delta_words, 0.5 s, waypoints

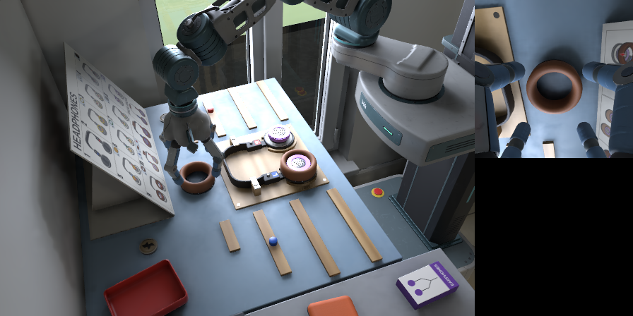R -141 706 712, 1 100 0, -85 1 53, 101, tips 0 -60 157, 60 0 157, 0 60 157, -60 0 157. Camera 768, -4 70 71, 100 5 0

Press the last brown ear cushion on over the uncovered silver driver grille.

R down 13 tipaway 0 open 1t500500500i500500500m500500500r500500500
